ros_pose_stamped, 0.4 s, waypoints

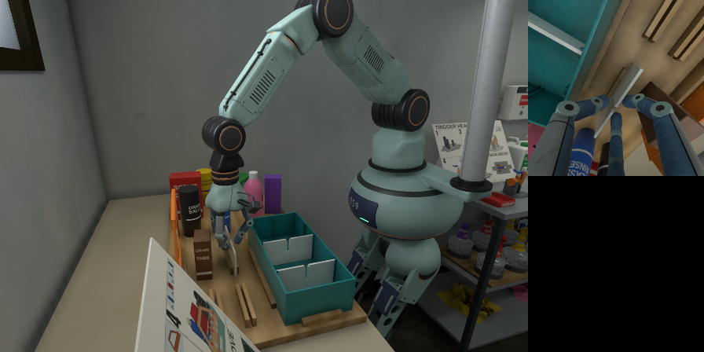R 524 120 81, 0 -1 -100, 100 -1 0, 22, tips 0 -19 147, 16 10 147, -17 10 146. Base. Camera 616 726 455, -27 -90 -33, -96 29 0
pose: {position: {x: 0.5240, y: 0.1200, z: 0.0809}, orientation: {x: 0.710, y: 0.704, z: -0.003, w: 0.001}}
gripper: {position: 0.0224}
thumb: {thumb_x: 0.0000, thumb_y: -0.0195, thumb_z: 0.1466}
index: {index_x: 0.0160, index_y: 0.0096, index_z: 0.1466}
middle: {middle_x: -0.0167, middle_y: 0.0100, middle_z: 0.1462}
base: {forward: 0.0000, left: 0.0000, turn_left: 0.000}

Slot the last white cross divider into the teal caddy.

pose: {position: {x: 0.5231, y: 0.1199, z: 0.0735}, orientation: {x: 0.710, y: 0.704, z: -0.002, w: 0.002}}
gripper: {position: 0.0232}
thumb: {thumb_x: 0.0000, thumb_y: -0.0193, thumb_z: 0.1466}
index: {index_x: 0.0164, index_y: 0.0097, index_z: 0.1467}
middle: {middle_x: -0.0169, middle_y: 0.0099, middle_z: 0.1462}
base: {forward: -0.0001, left: -0.0002, turn_left: 0.000}
